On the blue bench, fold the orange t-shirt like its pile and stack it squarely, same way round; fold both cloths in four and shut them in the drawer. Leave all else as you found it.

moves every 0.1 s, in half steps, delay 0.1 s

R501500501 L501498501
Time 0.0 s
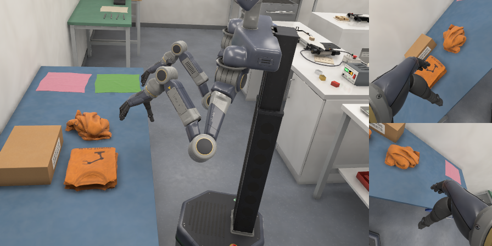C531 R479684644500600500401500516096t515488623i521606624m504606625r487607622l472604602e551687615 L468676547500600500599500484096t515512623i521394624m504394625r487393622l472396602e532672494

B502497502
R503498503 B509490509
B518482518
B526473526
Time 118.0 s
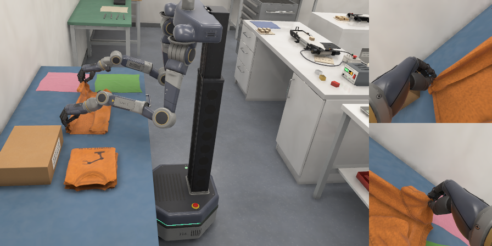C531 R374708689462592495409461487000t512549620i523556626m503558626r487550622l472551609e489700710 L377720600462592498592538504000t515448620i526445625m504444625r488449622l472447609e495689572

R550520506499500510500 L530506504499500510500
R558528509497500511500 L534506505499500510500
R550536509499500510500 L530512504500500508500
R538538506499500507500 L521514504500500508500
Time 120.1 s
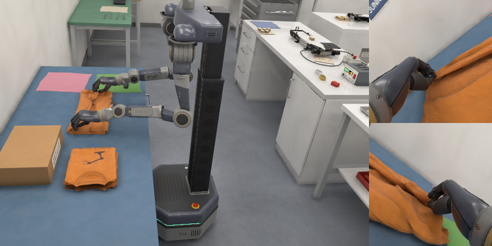C531 R393725691442581492420441488000t512549620i523556626m503558626r487550622l472551609e519696715 L388727601443582497582557504000t515448620i526445625m504443625r488450622l472447609e516698594

R501500501
hold
hold
R504498501 L504498501
R506496500t507521488i497481492m502489495r500501500l500502500 L506496503t504481489i494516493m500509496r500498500l500499500
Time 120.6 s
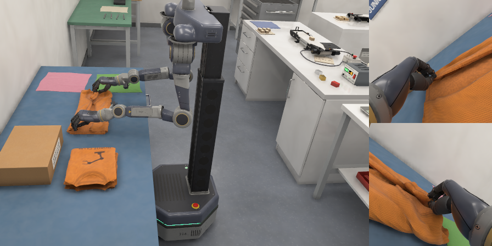C531 R393725691442581492420442488000t512549620i523556626m503558626r487550622l472551609e519696715 L388727601443582497582557504000t515448620i526445625m504443625r488450622l472447609e517698594

R506496500499502501500t504504498i498492497m502495498r500506500l499506500 L507494501499498501500t502498498i495507496m500503498r500494500l500495500
R506496503t503489503i499501499m501501499r500508500l500508500 Lt501514504i496499500m500498500r500492500l500493500
R506496503t503482504i499506500m501505500r500508499l500510500 L504496501t501521504i497493500m501494500r500490500
R506494500t503484504i499503499m501502499r500505500l500506500 L506496503t502520505i498495501m501497500r500495500l500495500
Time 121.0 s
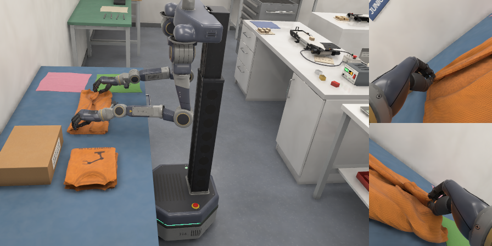C531 R394724692442581492420441490004t514540623i521558625m504559625r488557622l472559609e520695715 L389726601442582496582558504001t514459623i522443625m504441625r488442622l472441609e517698595

R506494500t502484502i499508500m500506500r500508500l500508500 L507496501t501516502i499492500m500494500r500493500l500493500
R507496501t500494501i500505500 L507496501t500506500l500493500
Rt500498500i500504500l501504500 Lt500502500i500497500
Lt500499500
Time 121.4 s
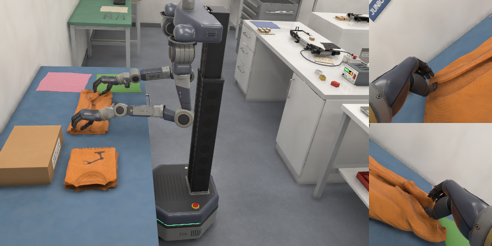C531 R395724692442581492420441489022t515528625i521565625m504565625r487565622l472567609e521695715 L390725602442582496582558504021t515472624i521435625m504436625r488435622l472433609e518698594

hold
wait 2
R506486500501498496500m500501500r500501500l500501500 L507488498500502497500t500501500i500499500m500499500r500499500l500499500
R510470501503496491500t500497500i500502500m500503500r500503500l500503500 L511476500500504492500t500503500i500497500m500497500r500497500l500497500
R516454501504494484500 L516464501501506484500
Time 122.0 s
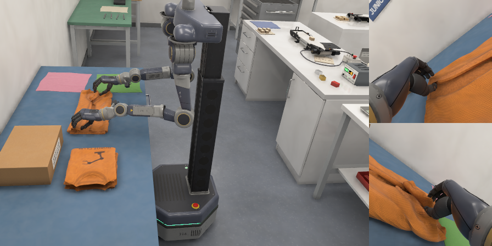C531 R395722692444582492419443488022t515529624i521565625m504565625r487566622l473568609e521695716 L391724601444583497583556504022t515472625i521435625m504435625r488434622l472432609e518697589

R514444503504492479500 L521454501501508482500e479470407
R507440501505486477500 L521448504500512477500e467460399
R501442501508482477500 L518446504498514476500e454454406
R497446500509482476500 L517446508498516476500
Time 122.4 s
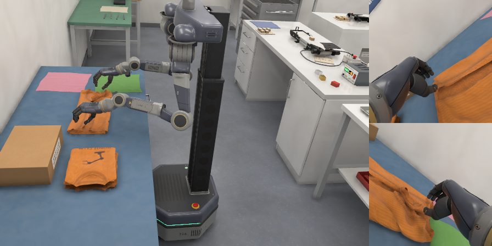C531 R398710692458590491412457479027t515526625i521567625m504568625r487568622l473570609e513697716 L395714602458591501591542497027t515474625i521432625m504432625r488432622l472430609e511689569

R496448501509480476500 L516448510497516475500
R496452504509480476500 L514450514495514476500
R493456504509480476500 L513452515495514476500
R489462506509482476500 L512454517497516475500
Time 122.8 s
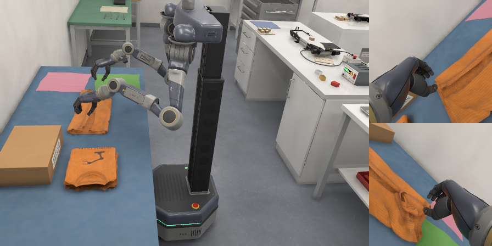C531 R397699692476597493410475463027t515526625i521567625m504568625r487568622l473570609e492700708 L399703604475597502596525486027t515474625i521432626m504432625r488432622l472430609e498678555

R486468506509482476500 L509456517497516475500
R486474506510482479500 L506462517497514477500
R486480506508484480500 L505468518497512480500
R487488504505488486500 L505476515498508484500
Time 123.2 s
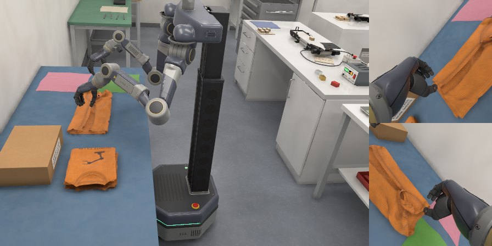C531 R394693693493600498414493450027t515526625i521567625m504568625r487568622l473570609e471695704 L401694608494600501596506474027t515474625i521432626m504432625r488432622l472430609e484666550

R490494504503492491500 L502486510498506490500
L501492504
R501498501501500499500
hold
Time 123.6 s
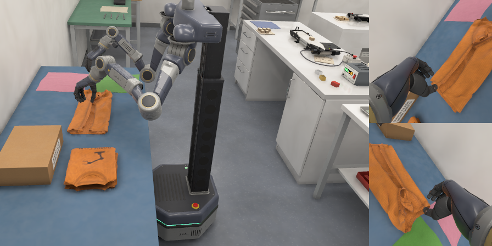C531 R392692694500600500416499445027t515526625i521567625m504568625r487568622l473570609e466694703 L401691610500600500595500470027t515474625i521432626m504432625r488432622l472430609e481664550

hold
L501500501
hold
L501500501
L501500501
hold
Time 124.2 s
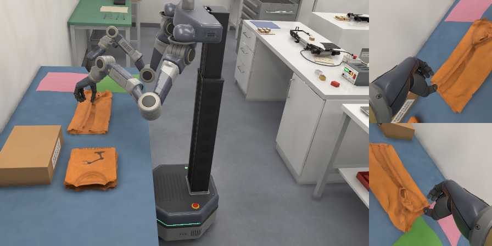C531 R392692694500600500416500445027t515526625i521567625m504568625r487568622l473570609e466694703 L401692610500600500596500470027t515474625i521432626m504432625r488432622l472430609e481664550

hold
R508504494500504500500t500501500m500499500r500499500l500499500
R518510484500508500500t500504500i500497500m500497500r500497500l500497500
R529516475500512500500t500509498m500498499
R536524471500518500500t500504500i500498500m500497500r500497500l500497500
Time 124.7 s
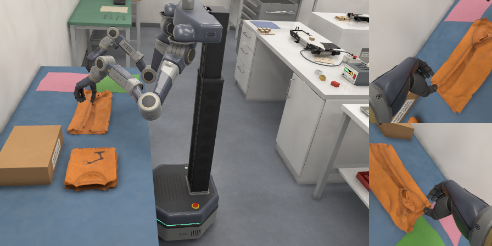C531 R395693692500600500414500449024t515528625i521566625m504566625r487567622l473568609e472696703 L401692610500600500596500470027t515474625i521432626m504432625r488432622l472430609e481664550

R538530470499522501500i500498500r500496500l500496500
R538534472499524501500t501508498i500496499m500498500r500495500l500496500
R535538478500524500500t500501500i500498500m500498500r500497500
R529540481500524500500t500503500i500497500m500495500r500495500l500495500
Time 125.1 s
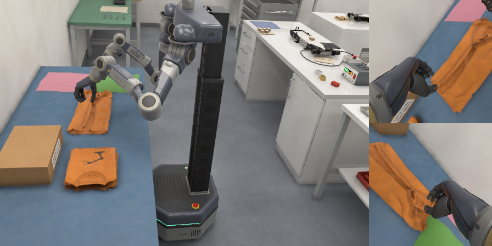C531 R403700685500600500406500465014t516535623i521562625m504564625r487562622l472564609e486699706 L402692610500600500596500470027t515474625i521432626m504432625r488432622l472430609e481664550

R524540487500524500500t499500501i500498501r500495500l500495500
R517542491500524500500i500497500m500495500r500495500l500495500
R510546498499518499500t499503500i500496500m500495500r500495500l500495500
R504550504499512499500t500503500i500495500m500495500r500495500l500495500
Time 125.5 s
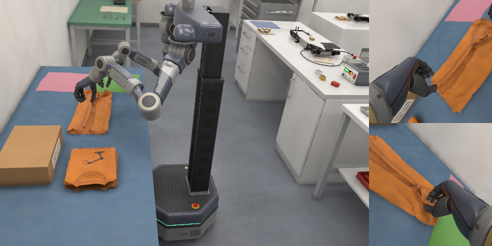C531 R407710682500600500402500482009t515535624i521560625m504558625r487556622l472558609e495700710 L401692610500600500595500470027t515474625i521432626m504432625r488432622l472430609e481664550

R500550511t500504500m500495500r500495500l500495500
R499548521t500504500i500495500m500495500
R496536533t500504500i500495500m500496500
R494522538t500504500i500495500
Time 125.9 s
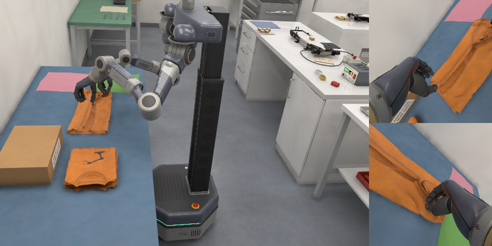C531 R407721686501600500401500486000t515540624i521554625m504552625r487551622l472553609e501700713 L401692610500600500596500470027t515474625i521432626m504432625r488432622l472430609e481664550

R490516548t500504500i500495499m500495500r500496500l500496500
R487514554t500505500i500494499
R490514548t500506500
R492508537t500507499i500496499
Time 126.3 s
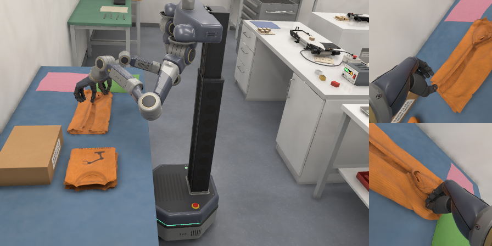C531 R404725696500600500401500486000t515541625i521551626m504548626r487547622l472549609e502700712 L401692610500600500596500470027t515474625i521432626m504432625r488432622l472430609e481664550

R493482519t502520492i499489496m501494497
R493454504t504536482i497479490m501490494
R490440496t506544474i496474486m502487492 L501500501
R489444492t506541476
